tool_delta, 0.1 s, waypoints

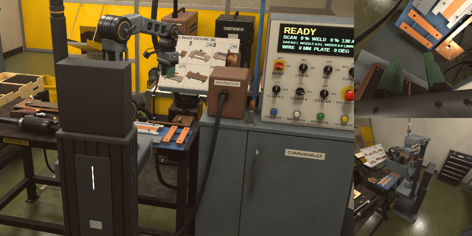R -30 520 1815, 1 100 0, -57 1 82, 35. Base. Camera 870, 1 37 93, 100 -2 0

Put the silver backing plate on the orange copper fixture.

R501590579499500531500
